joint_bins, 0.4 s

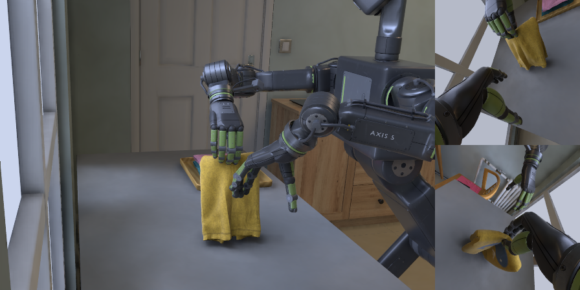R joints 84 11 -76 81 99 -64 -25, 460 118 995, -1 7 -100, -3 100 7, 1, tips 16 41 123, 21 57 125, 4 56 125, -13 53 121, -28 54 109. L joints 66 81 -60 109 105 -63 -26, 429 326 975, 0 -1 -100, -64 77 -1, 96, tips 15 12 123, 21 -106 124, 4 -106 125, -13 -106 121, -28 -104 102. Torso joints 394. Base. Camera 705 1187 1331, -18 -95 -27, -98 18 4

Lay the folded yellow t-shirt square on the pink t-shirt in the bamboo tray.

136 129 128 129 130 122 133 0 128 128 128 128 128 128 128 128 128 128 128 128 128 128 128 128 128 128 128 128 128 128 254 128 128 128 128 128 128 128 128 128 128 128 128 128 128 128 128 128 128 128
